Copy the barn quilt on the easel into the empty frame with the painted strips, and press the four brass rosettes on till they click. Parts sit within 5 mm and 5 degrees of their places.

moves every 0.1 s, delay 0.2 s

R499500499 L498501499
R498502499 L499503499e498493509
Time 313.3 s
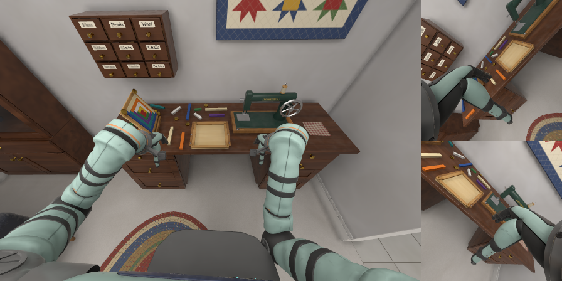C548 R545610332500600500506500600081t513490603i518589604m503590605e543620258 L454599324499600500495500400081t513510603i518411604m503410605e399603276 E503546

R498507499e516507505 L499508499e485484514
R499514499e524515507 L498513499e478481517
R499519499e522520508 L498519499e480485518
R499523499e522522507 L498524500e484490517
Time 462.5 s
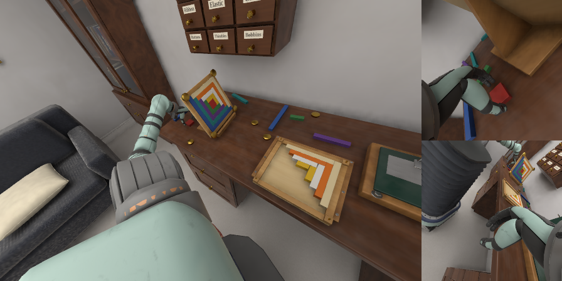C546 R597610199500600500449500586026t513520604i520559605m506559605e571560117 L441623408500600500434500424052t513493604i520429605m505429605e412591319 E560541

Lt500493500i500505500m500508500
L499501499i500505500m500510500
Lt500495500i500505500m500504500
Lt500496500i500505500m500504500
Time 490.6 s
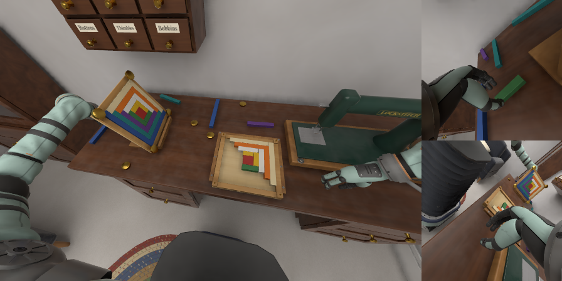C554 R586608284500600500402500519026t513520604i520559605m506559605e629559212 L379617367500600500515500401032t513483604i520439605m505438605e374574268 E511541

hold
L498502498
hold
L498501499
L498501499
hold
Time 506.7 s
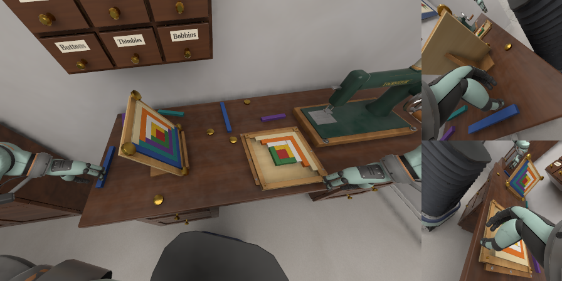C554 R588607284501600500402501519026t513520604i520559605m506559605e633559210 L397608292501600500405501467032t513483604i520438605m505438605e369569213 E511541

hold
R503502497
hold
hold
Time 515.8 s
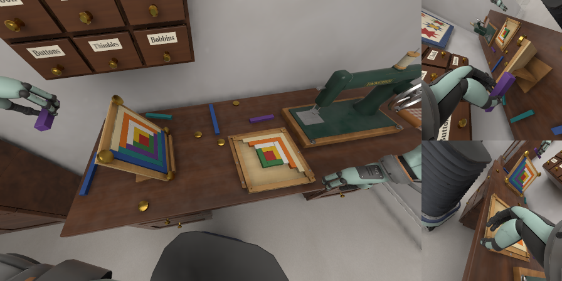C554 R587607283501600500402501519026t513520604i520559605m506559605e633558209 L400552312491595528406501466015t513476604i520449605m505449605e364553236 E511541

hold
hold
hold
hold
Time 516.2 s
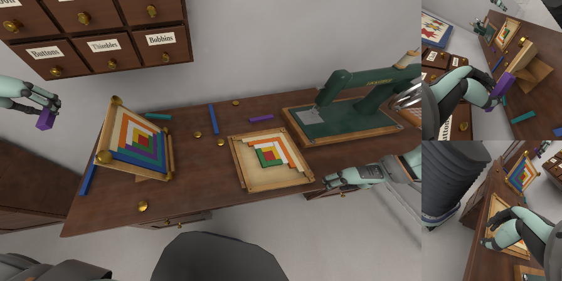C554 R587608283500600500402500519026t513520604i520559605m506559605e630558209 L400551312490595528406500466015t513476604i520449605m505449605e362552236 E511541

R500500497 L500500498500500500500
Le503504518
L501500497e505518526
L500500497e508522532
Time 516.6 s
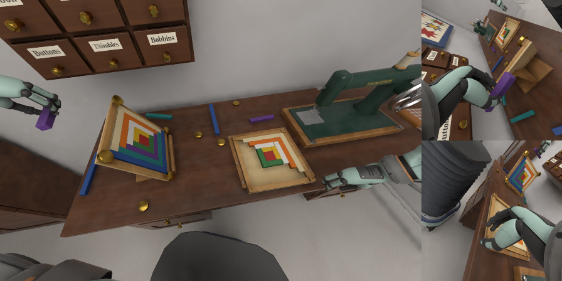C554 R587608283500600500402500519026t513520604i520559605m506559605e631558209 L400552313490595528406500466015t513476604i520449605m505449605e363552237 E511541

Le510522535
Le512520535
Le514519535
Le516517535
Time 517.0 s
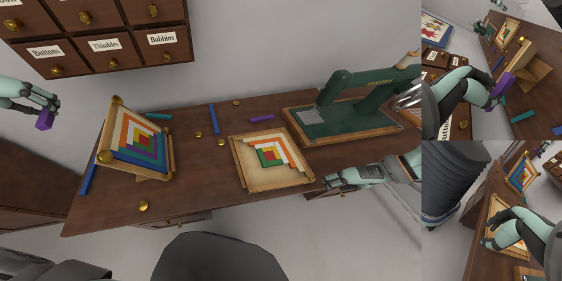C554 R587608283500600500402500519026t513520604i520559605m506559605e631558209 L400551312490595528406500466015t513476604i520449605m505449605e365563246 E511541

R501501497 Le516516532
L500501498e515512528
hold
hold
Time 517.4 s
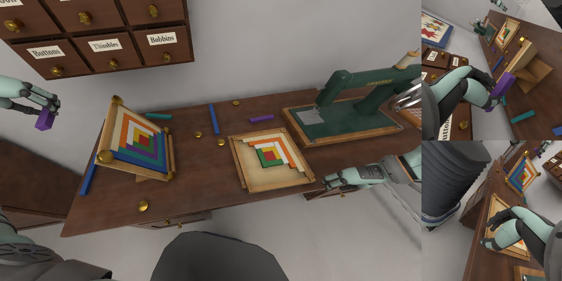C554 R587608283500600500402500519026t513520604i520559605m506559605e631558209 L400551312490595528406500466015t513476604i520449605m505449605e370571256 E511541

hold
L506502497
L515504496e505503509
L529504493e503500507
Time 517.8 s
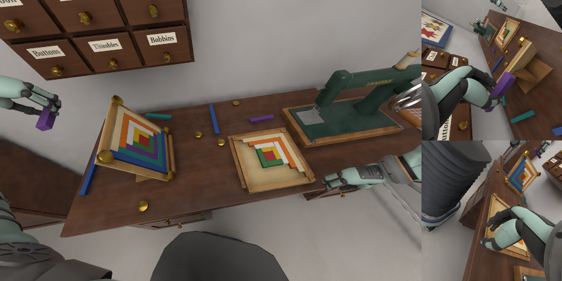C554 R587608283500600500402500519026t513520604i520559605m506559605e631558209 L401552312490595528406500466015t513476604i520449605m505449605e372572259 E511541

L543503489e501494507
L552498486e499484510
L555494484
L556490482500501499500
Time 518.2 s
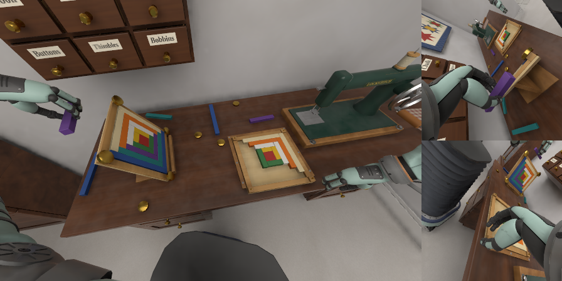C554 R587608283500600500402500519026t513520604i520559605m506559605e631558209 L416553310489595528406499466015t513476604i520449605m505449605e371571258 E511541

L555487482500504498500e508466530
L553486482500506498500e511465532
L551487483499506498500e515460531
L548487484499506498500e518459529
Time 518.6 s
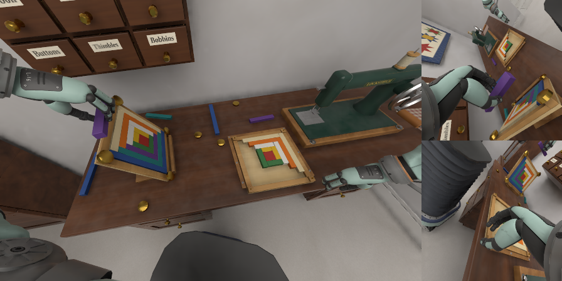C554 R587608283500600500402500519026t513520604i520559605m506559605e631558209 L441548303490595528405499469015t513476604i520449605m505449605e371556265 E511541

L547488485499506498500e526467536
L549490486499507498500t502485495i498509497m499507498e537482549
L552492488499509498500e549490555
L556495489499510498500e557497555
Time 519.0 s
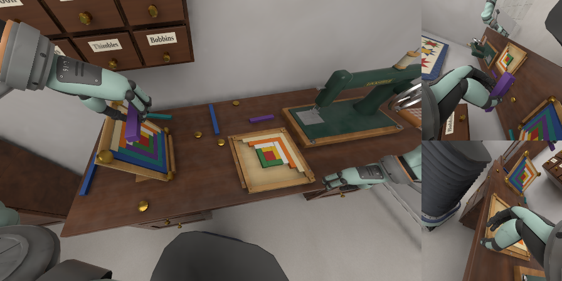C554 R587608283500600500402500519026t513520604i520559605m506559605e631558209 L463543297492596527403498477015t513476604i520449605m505449605e377536276 E511541

L558498489499511499500e563503551
L558502490500513499500e565511543
L558506492500515499500e564519535
L556511494499517499500e561528527
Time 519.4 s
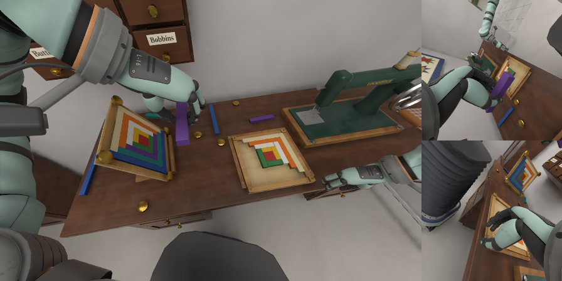C554 R587608283500600500402500519026t513520604i520559605m506559605e631558209 L488542293496597526400498493014t513476604i520448605m505449606e400530297 E511541

L554516496499518498500e558537520
L551521498500519498500e554544513
L548524499500521499500e550548507
L544527500500522499500
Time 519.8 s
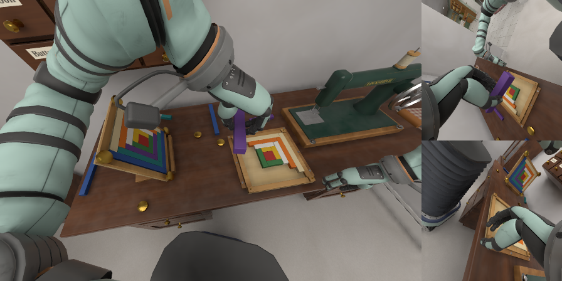C554 R587608283500600500402500519026t513520604i520559605m506559605e630558209 L512548291503597524402499518014t513476604i520448605m505449606e426536309 E511541

L539530502501522499500
L534533503501523498500
L530535503501523498500
L526537504501523498500e528541485
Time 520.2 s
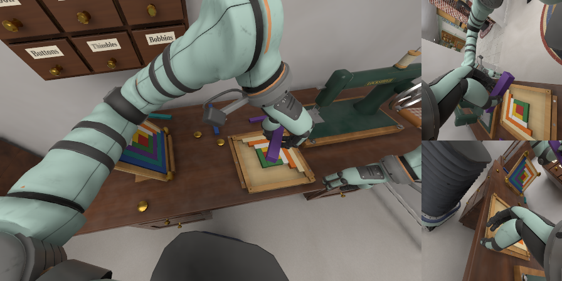C554 R586608283500600500402500519026t513520604i520559605m506559605e630558209 L533562293513597521416499554014t513476604i520448605m505449606e449556309 E511541

L523540504501523499500t500485496m500507497e526537484
L521542504501523499500e523529485
L518543505501522498500e518518488
L515543505501522498500e518514488
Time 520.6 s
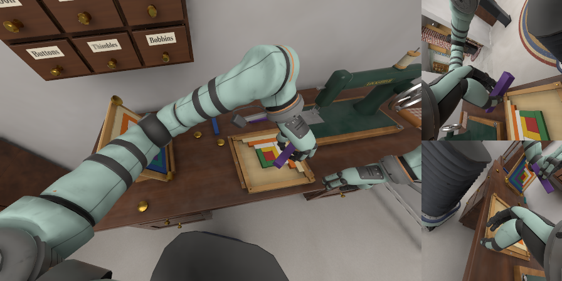C554 R586608283500600500402500519026t513520604i520559605m506559605e630558209 L545579295521597516440500580015t512476604i520449605m505449606e460570303 E511541

L512544505501522499500
L510545504501520499500
L508543504501518498500
L505538503501514499500t502485495i499507497
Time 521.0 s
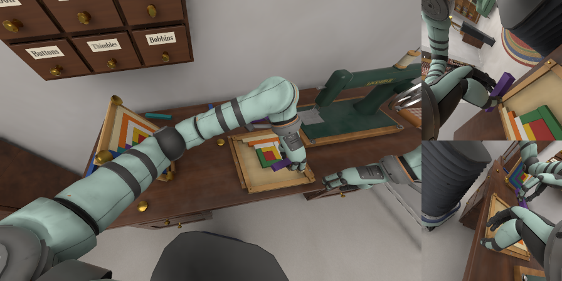C554 R586608283500600500402500519026t513520604i520559605m506559605e630558209 L551597297526596509466501594015t512476604i520449605m505449606e466575300 E511541

L502532502501509499500
L499522500501504499500
L498513499
L498506499501500500500
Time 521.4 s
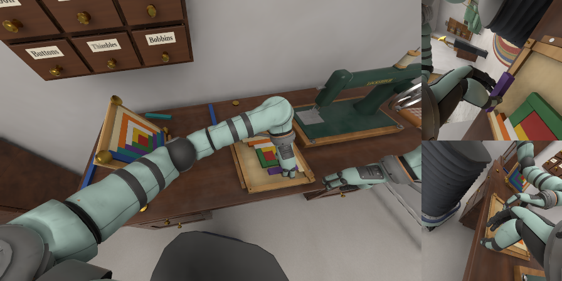C554 R586608283500600500402500519026t513520604i520559605m506559605e630558209 L554613299529596504484501599015t512476604i520449605m505449606e472580294 E511541

hold
hold
hold
L497505500
L496511502
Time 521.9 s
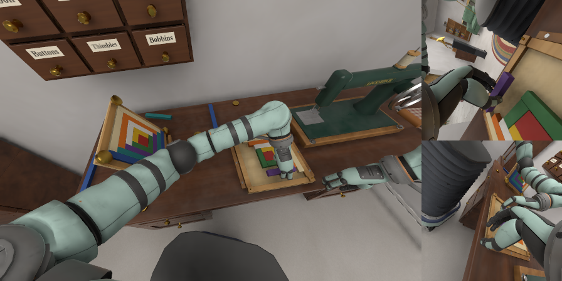C554 R586608283500600500402500519026t513520604i520559605m506559605e630558209 L554615299529596504484500599015t513476604i520449605m505449606e473581293 E511541

L496512501
L497510499
L498507498e507493500
L499505498t501489497i499506498m500506497e507491502
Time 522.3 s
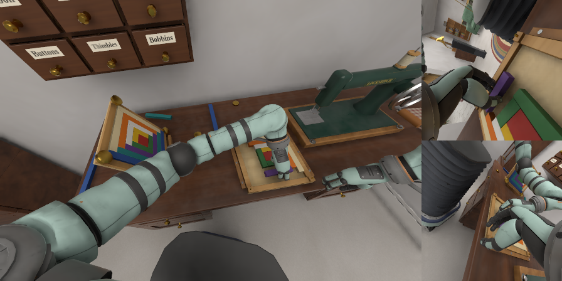C554 R586608283500600500402500519026t513520604i520559605m506559605e630558209 L553620300529596504484500599015t513476604i520449605m505449606e472582292 E511541

L499502499501500499500t500496499i500502499m500502499e507493500
Lt500501500i500499500m500499500
Lt500501500i500498500m500498500
Lt500502500i500498500m500498500
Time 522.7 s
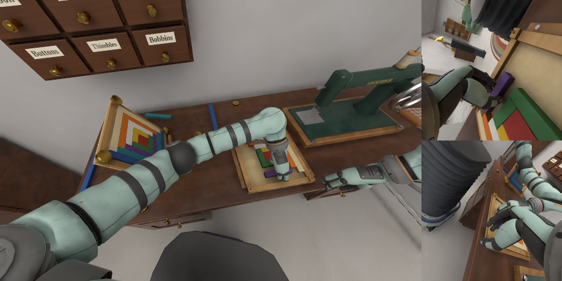C554 R586608283500600500402500519026t513520604i520559605m506559605e630558209 L554622300529595505484500599016t513477604i520448605m505448605e472582293 E511541

Lt500502500i500498500m500498500
Lt500504500i500497500m500497500
Lt500502500i500496500m500495500
hold
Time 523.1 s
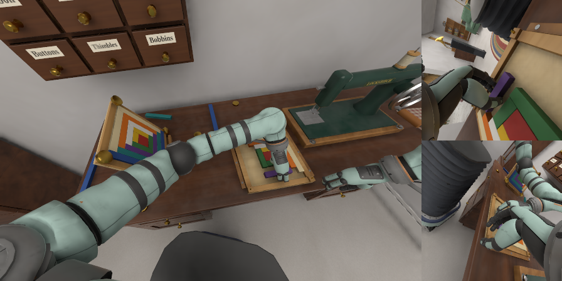C554 R586608283500600500402500519026t513520604i520559605m506559605e630558209 L554622300529595505484500599020t512479604i520446605m505446606e472582293 E511541

Lt500499500
L497499498502500501500
L498497496513500502500
L500495495524499504500
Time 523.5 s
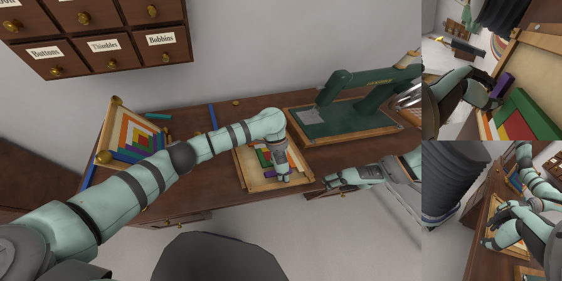C554 R586608283500600500402500519026t513520604i520559605m506559605e630558209 L554622300529596505484499599026t512480604i520442605m505441606e472582293 E511541

L500494494527499504500
L500495495524500503500
L498497501514500502500
L497499508
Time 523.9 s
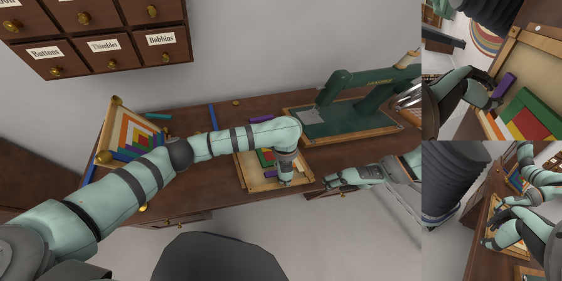C554 R586608283500600500402500519026t513520604i520559605m506559605e630558209 L554620300524590537485466593025t512480604i520442605m505441606e471580294 E511541

L497500511
L498500511
L499500508
L499499505
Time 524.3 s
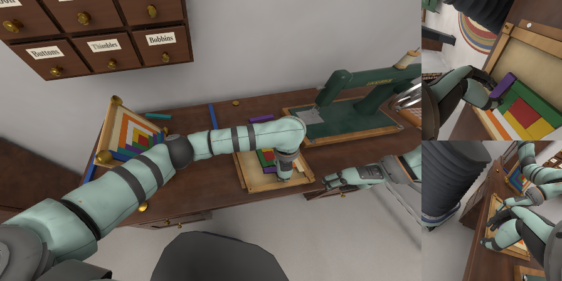C554 R586608283500600500402500519026t513520604i520559605m506559605e630558209 L553620304523587544485459590025t512480604i520442605m505441606e471578295 E511541

L499498500
L499498497
hold
hold
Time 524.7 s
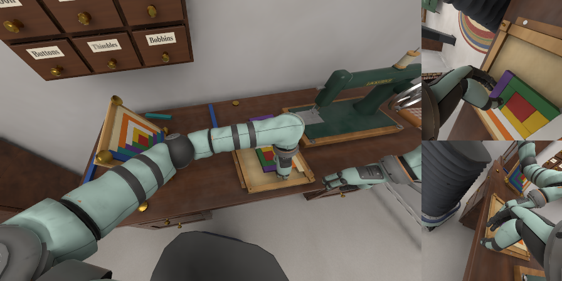C554 R586608283500600500402500519026t513520604i520559605m506559605e630558209 L554619306523587544485459590026t512480604i520441605m505441606e471578296 E511541

hold
hold
hold
L497499499i499502500
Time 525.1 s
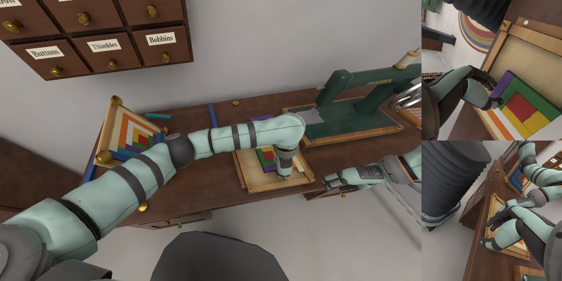C554 R586608283500600500402500519026t513520604i520559605m506559605e630558209 L554619305523587544485459590026t512480604i520441605m505441606e471578295 E511541

L496499499
L497500499
L498500499i500502500
hold
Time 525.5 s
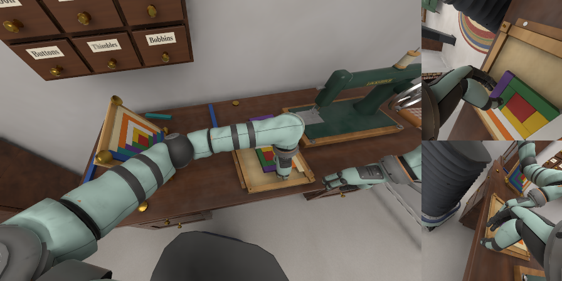C554 R586608283500600500402500519026t513520604i520559605m506559605e630558209 L553619305523587544485459590026t512480604i519441605m505441606e471578296 E511541

hold
L498499498
L499499496
L499500496
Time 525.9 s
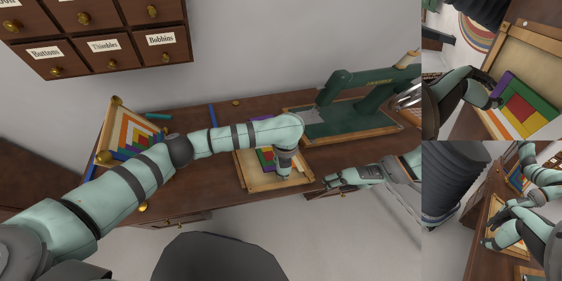C554 R586608283500600500402500519026t513520604i520559605m506559605e630558209 L553619305523587544485459590026t512480604i520441606m505441606e471578296 E511541

L499500496
Li500499500
hold
hold
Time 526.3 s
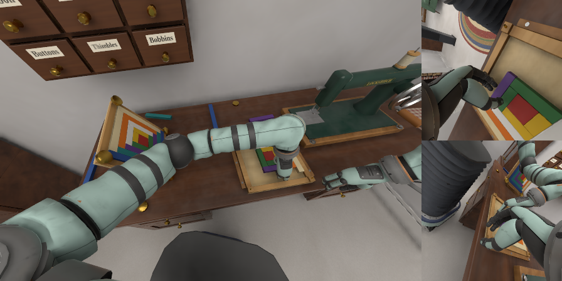C554 R586608283500600500402500519026t513520604i520559605m506559605e630558209 L554619304523587544485459590025t512480604i520443605m505441606e471578295 E511541

R498497501500503500500t500496500i500503500m500503500 L498492498
R496494507500507500500 L497483498500499500500
R491493521500512500500t500497500 L493473499500495501500
R486495534500516500500 L488466500499490501500
R482497543501518500500 L485467500497482501500
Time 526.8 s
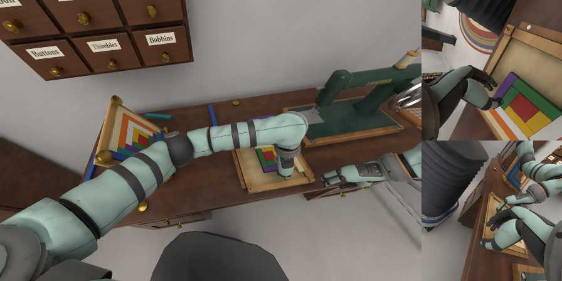C554 R585607285500600500403500524030t513518604i520561605m506560605e630558210 L553615304523587544485459590026t512480604i520442605m505441606e471576297 E511541

R480498548501519499500 L484472500495476501500
R479498551501519500500 L484476500495473500500
R479499552501518500500 L483479500495471500500
R479500552501519499500 L483480500495471500500
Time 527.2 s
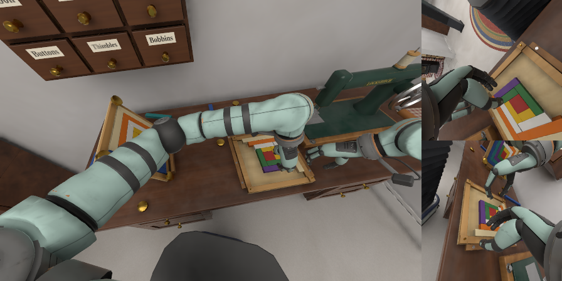C554 R579605303500600499412501548032t513517604i520562605m506561605e628564225 L547601304510589544463462585026t512480604i520442605m505441606e466568302 E511541

R478500552501519499500 L483481500495472499500
R478501553501519500500 L483481501495471499500e485492506
R478502553502519500500 L483482501494471498500
R478503552502519499500 L484482500495472497500
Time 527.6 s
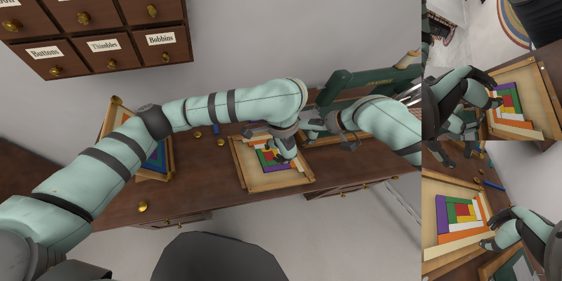C554 R570605327500600499429501571032t513517604i520562605m506561605e619568245 L540592305492592538429468563026t512480604i520442605m505441606e458561306 E511541

R478505551501519499500 L484482500496472497500
R479508549501519499500 L483482500495471497500
R480512544501518499500 L483482501496471497500
R484515533502515499500 L484483501497472496500
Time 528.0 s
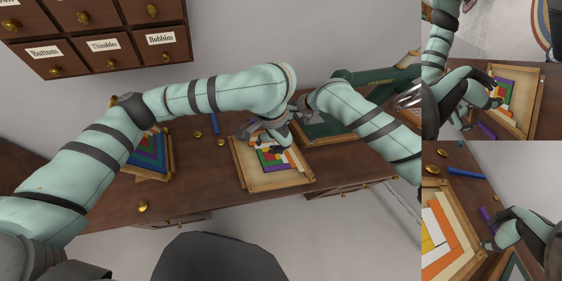C554 R560607354500600499455501589032t513517604i520562605m506561605e600570267 L532583305481595523406476523026t512480604i520442605m505441606e448551310 E511541

R489518521502513499500 L484483500497472496500
R494516510501509500500 L485483499497473496500e485490500
R497512502501505500500 L485483499498473495500e485491500
R498507498 L485484500499472495500
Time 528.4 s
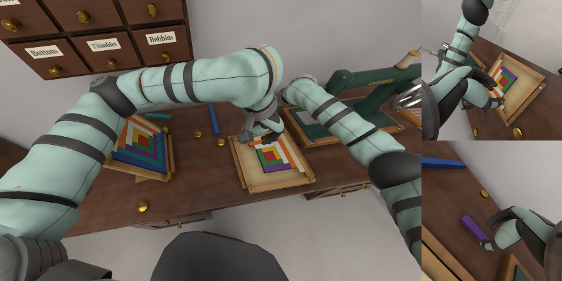C554 R555613367500600499474501597032t513517604i520562605m506561605e590570274 L526577306479597511403481487026t512480604i520442605m505441606e442544310 E511541

L484484500499473495500
L484483499499473495500
L484483499500473495500
L484482499501473495500
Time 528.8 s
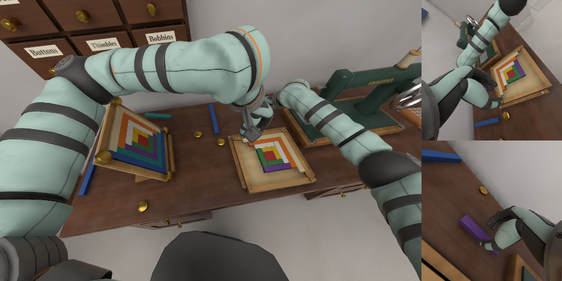C554 R554617369500600500478500598032t513517604i520562605m506561605e588572275 L519569306485599501415488448026t512480604i520442605m505441606e434534309 E511541

L484482499501473496500
L483481499501473496500
L482480499502474496500
L483481498502478496500e492486493
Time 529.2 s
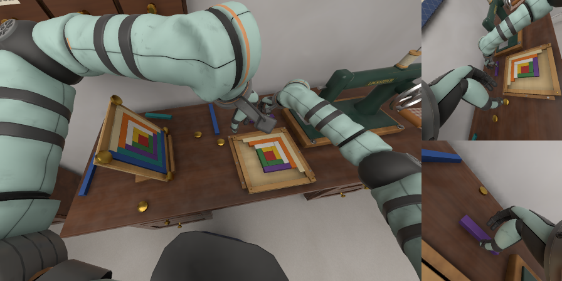C554 R554617369500600500478500598032t513517604i520562605m506561605e588572275 L512561306493600497443494418026t512480604i520442605m505441606e429520306 E511541

L485484498502483497500
L488488499501488499500
L493492498501493500500
L497496498501497500500
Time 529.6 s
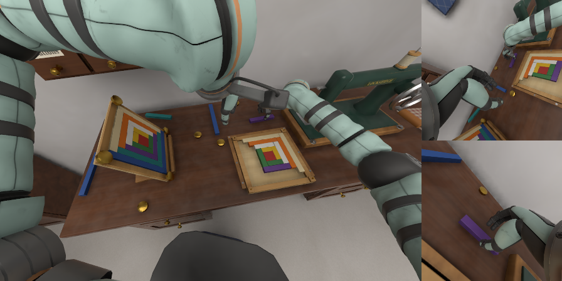C554 R554617369500600500478500598032t513517604i520562605m506561605e588572275 L504553307500600499476499403026t512480604i520442605m505441606e425506299 E511541

L500499498500499500500
hold
hold
hold
